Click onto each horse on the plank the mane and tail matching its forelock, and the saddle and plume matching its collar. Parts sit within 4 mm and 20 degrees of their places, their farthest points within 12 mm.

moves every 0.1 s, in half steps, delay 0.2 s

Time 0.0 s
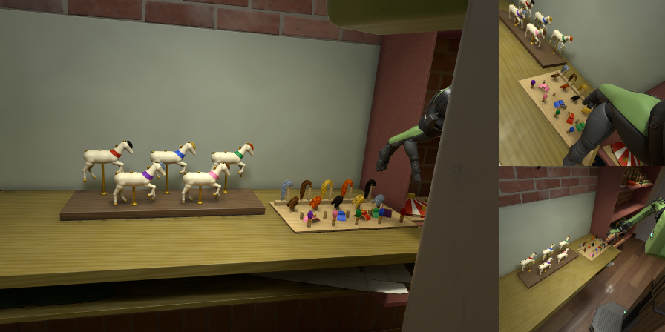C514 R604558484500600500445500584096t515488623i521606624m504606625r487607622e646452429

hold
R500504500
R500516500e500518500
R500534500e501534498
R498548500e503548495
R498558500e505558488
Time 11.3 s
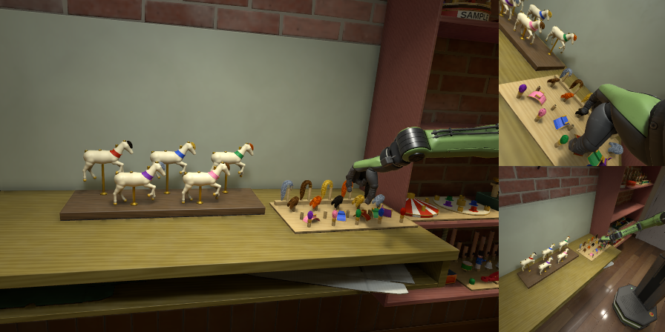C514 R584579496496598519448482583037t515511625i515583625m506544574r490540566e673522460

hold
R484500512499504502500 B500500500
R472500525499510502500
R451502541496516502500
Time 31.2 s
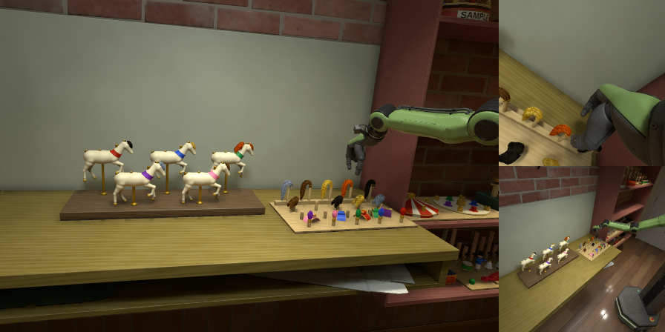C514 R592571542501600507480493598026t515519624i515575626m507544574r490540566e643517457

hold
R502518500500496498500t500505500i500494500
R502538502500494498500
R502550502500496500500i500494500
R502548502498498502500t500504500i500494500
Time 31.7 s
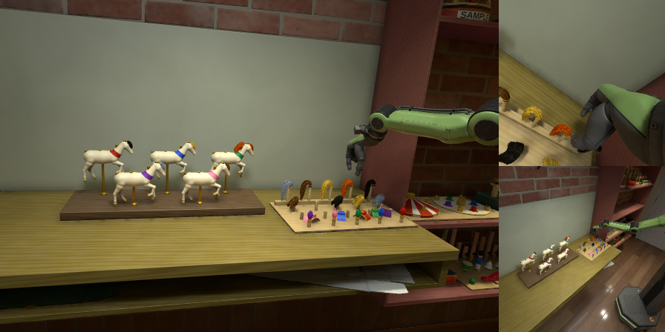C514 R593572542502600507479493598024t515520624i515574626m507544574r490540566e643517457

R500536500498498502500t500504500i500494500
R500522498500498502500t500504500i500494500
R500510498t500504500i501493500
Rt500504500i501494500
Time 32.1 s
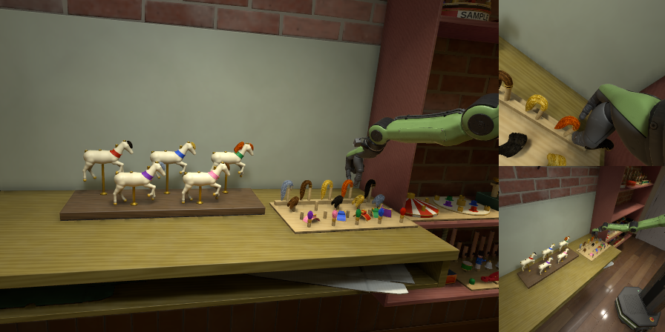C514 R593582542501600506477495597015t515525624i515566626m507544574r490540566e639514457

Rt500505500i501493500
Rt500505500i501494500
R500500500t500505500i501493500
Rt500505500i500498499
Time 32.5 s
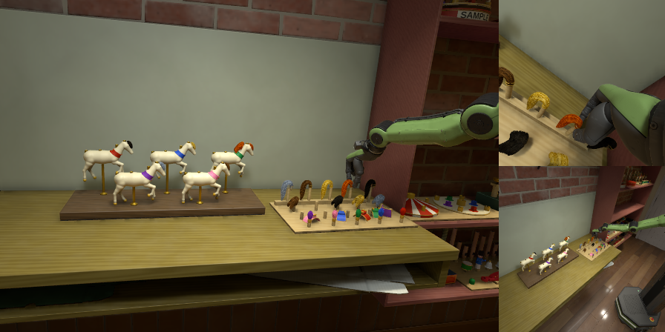C514 R593583542500600506476494597006t515530624i516558626m507544574r490540566e638514457

Rt500502499i500495498
Rt500506498i501491497m500500498r500500499
R500494500t501511496i502487495m500500497r500500497
R500488500t501508497i502491497m500500497
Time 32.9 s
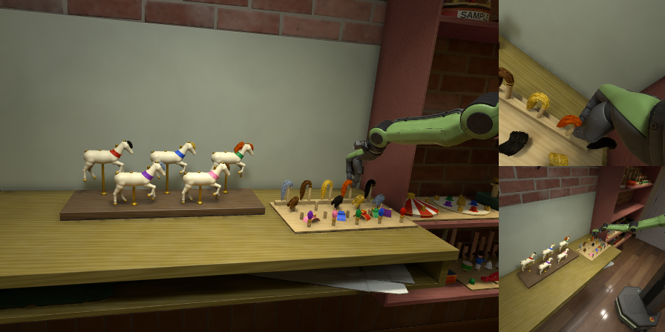C514 R593583542500600506476494597002t515533625i516556626m507544574r490540566e638514457

R500486500500500498500t501505498i501495498m500500497r500500497
R500482500m500500497r500500497
R500468500500502498500m500500497
R500452498500504498500m500500497r500501498
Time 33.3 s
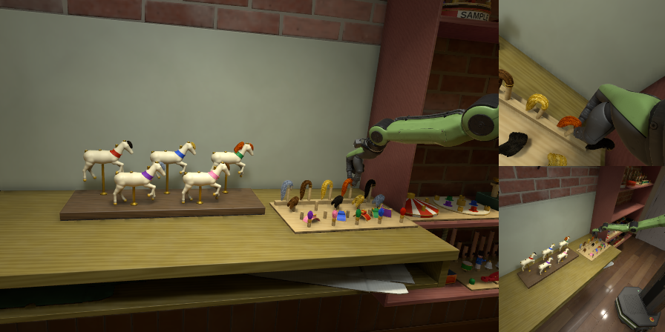C514 R593582542501600506476494597002t515532624i517554625m507544571r490540563e639515457

R508436492501506496500
R516422483499510494500
R525414473499512494500t500506499
R530410466501514494500t500507498i501493498m500500499r500501499
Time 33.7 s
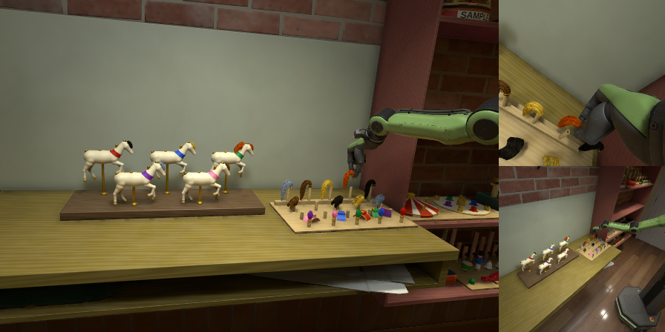C514 R593572542503600507479494598002t515532624i516554625m507544567r490541560e643517457

R537410461503516497500t500509498i501492498m500501498r500501498
R537412461505516497500t501510498i501491497r500501498
R530428468506512499500t502511497i502489496m500501498r500501498
R519448478504508501500t502511497i502488496m500500498r500501498
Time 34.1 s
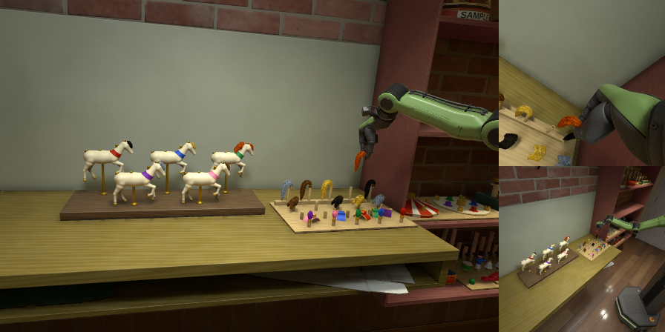C514 R600554535507599508488493599002t515533624i516554626m507544566r490542559e653521457

R511474488502504500500i502489496
R503490497500502500500t501510497i502491497
R500500500t501506498i501494498
Rt500505498i500496498m500500501r500499501
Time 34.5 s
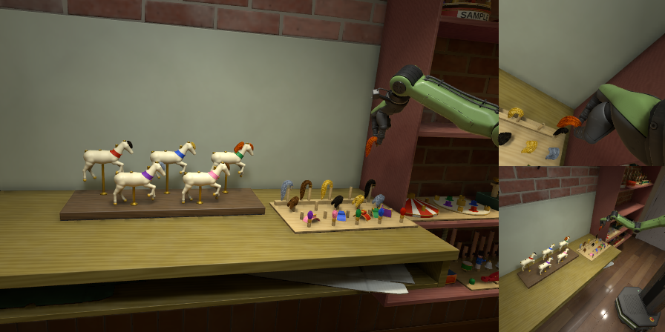C514 R605542530508599511495490599001t515533624i516553626m507545564r490543556e658521457

Rm500500502r500499502 B501500501
R500500500t501506499 B507500506
Rm500499502r500499502 B518500517
B532501526
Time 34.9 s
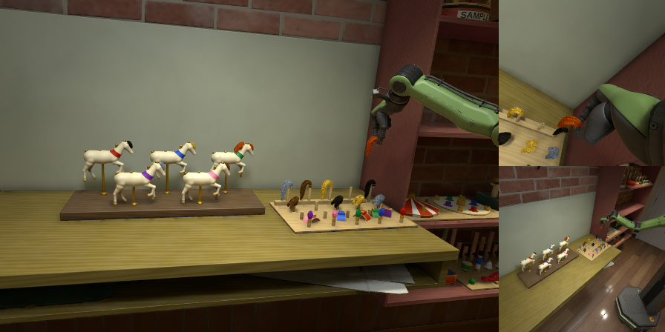C514 R604542530508599510495490599002t515533624i516554626m507545564r490542557e658521458

B544501531
R491504503 B553501539
R496502501 B560501547
B564501553
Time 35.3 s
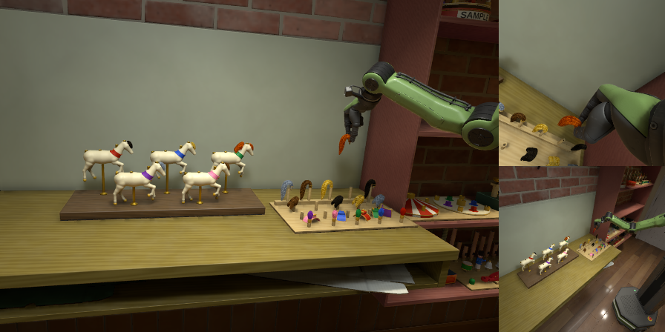C514 R577542529507599511485490598001t515533624i516555626m507544566r490542559e637521462

B565501556
B563502557
B558501554
B550501547
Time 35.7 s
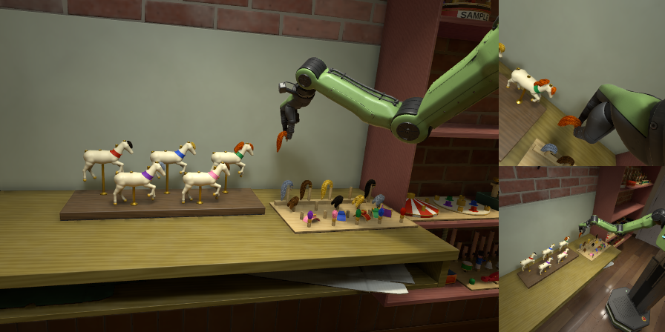C514 R525543525505599512470490595001t515533624i516555626m507544566r490541559e595521468

B539500538
B527499528
B514499514
R509496502
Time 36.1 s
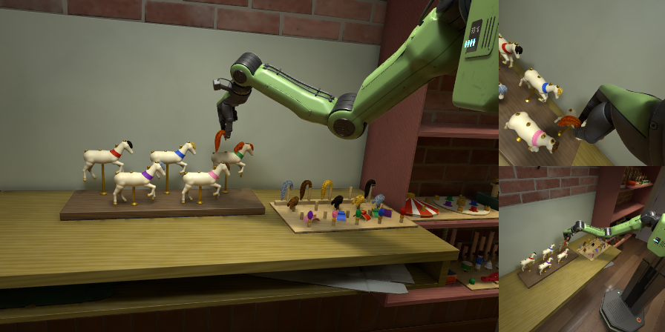C514 R481543514504599512457490590001t515533624i516555626m507544566r490541559e559521468

hold
hold
hold
hold
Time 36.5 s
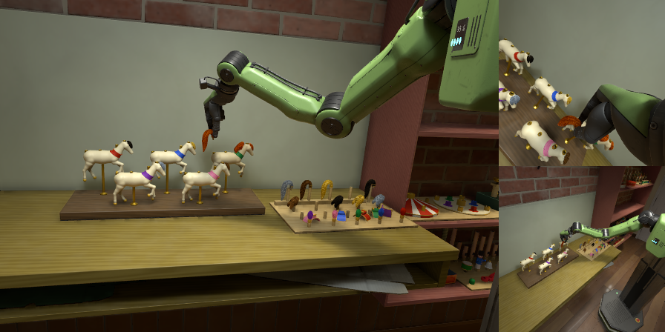C514 R475543512503599513455490589001t515533624i516555626m507544566r490541559e554521467

hold
hold
hold
hold
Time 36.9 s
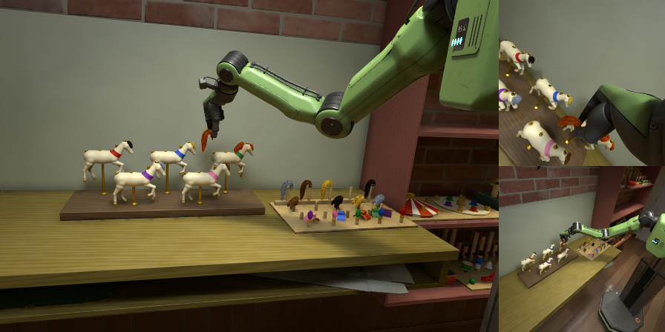C514 R475543511503599513455490589001t515533624i516555626m507544566r490541559e554521467

R498500499
R499500502500502500500 B500500500
R499498514497506498500
R499498532492512497500
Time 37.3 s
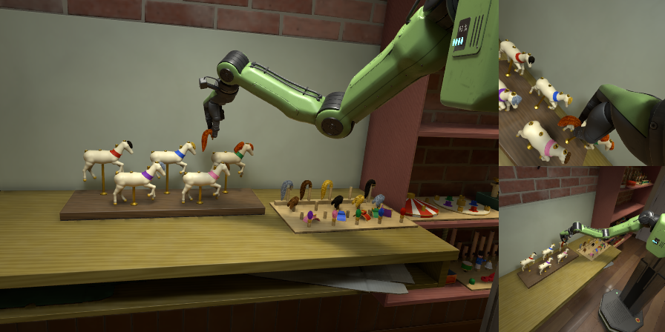C514 R475543511503599513455490589001t515533624i516555626m507544566r490542559e554521467

R497496548490520497500
R497496560487524498500
R500498567486526499500
R502504567486526502500t500507498i501494498
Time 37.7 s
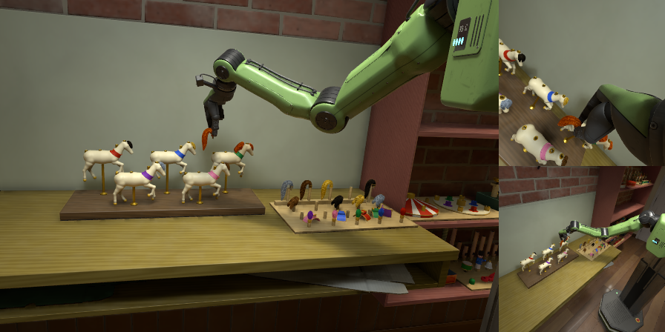C514 R475542515505599509460494592001t515533624i516555626m507544566r490541559e549517468

R504520558488522503500t500508498i501493498m500501499r500501499
R502534547489516504500t500509497i501491497m500501498r500501498
R503538530495510504500t501510497i502490497
R502530514498504503500t502511496i502489496m500500498r500501498
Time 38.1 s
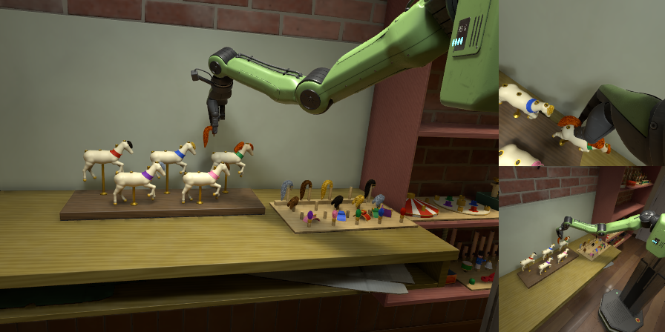C514 R474544530505600496479505598001t515533624i516555626m507544566r490542559e541506470

R502518504t502510497i502490497
R502508501t501506498i501494498
R502504501t500505499i500495499m500500501r500499501
Ri500495498m500500502r500499502
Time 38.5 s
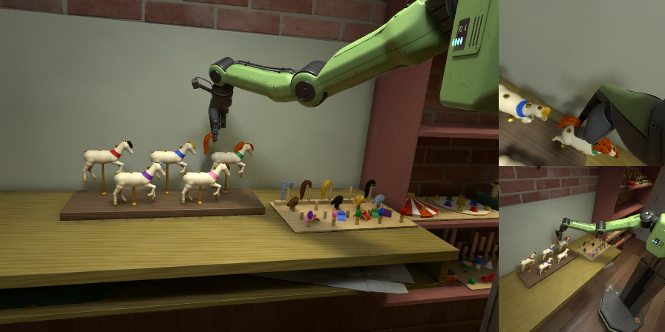C514 R474550534503600492483508598001t515534624i517554626m507545564r490543556e538503470

Rt501505499
Rm500500502r500499502
hold
hold
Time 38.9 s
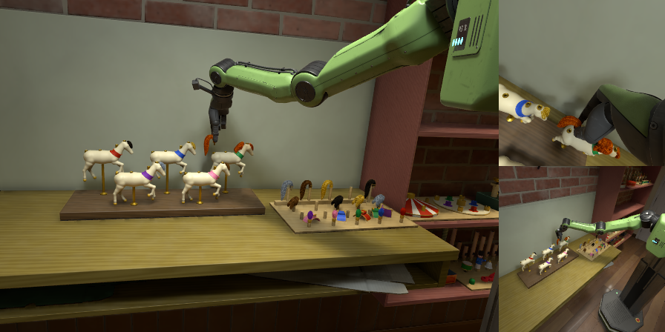C514 R475551534503600492483508598002t515533624i516555626m507545565r490542558e538503470

R501514498500504503500
R501528498499506504500
R501530498
R500520500
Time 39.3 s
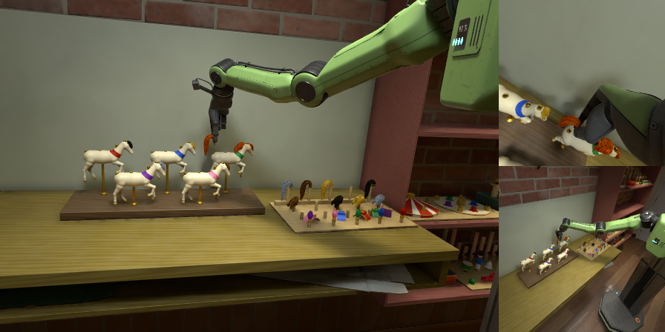C514 R475551534503600493483508598002t515533624i516555626m507545566r490541559e539503470

R498514499
R500512497
R498512499
R500512500500498500500
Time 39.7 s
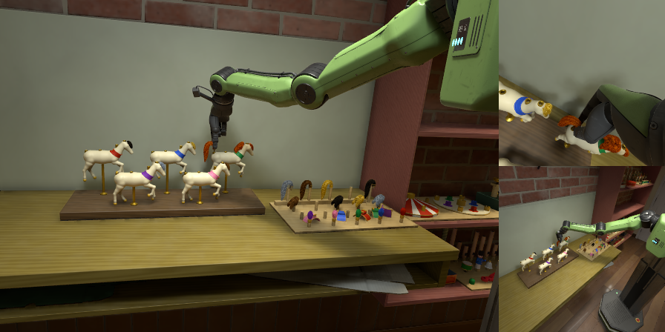C514 R475557534501600492486508599002t515533624i516555626m507545566r490541559e538504470

R500508500
hold
Rt500506498
Rt500508498i501493498
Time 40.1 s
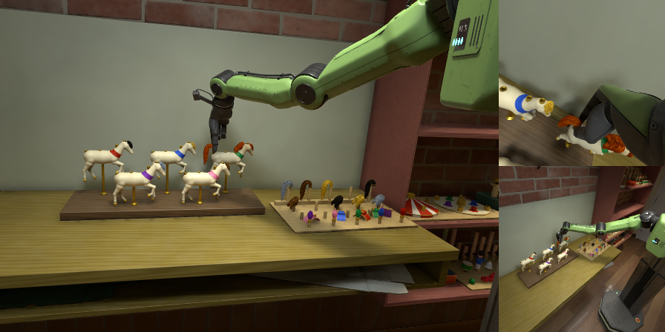C514 R475559534501600492485508598002t515533624i516555626m507545566r490541559e538504469

Rt500506498i501494498m500500499r500500499
Rt500502500i500498500m500500499r500500499
Rt501499500i500501500m500500501r500500501
Rt501497500i500502500m500500501r500500501
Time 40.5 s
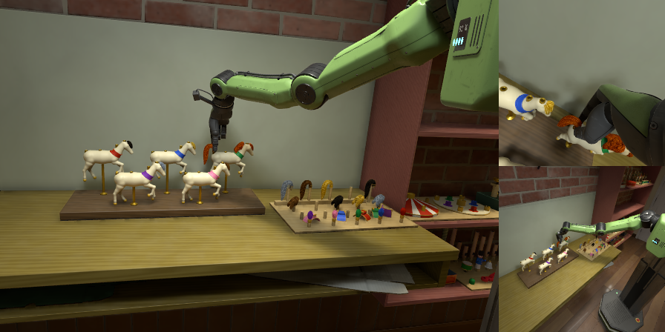C514 R475559534501600492485508598002t515533624i516555626m507545566r490541559e538504469

Rt501496500i500503499
Rt500495500i499505500
Ri499508500m500499503r500499503
Rt499500500m500498504r500499505
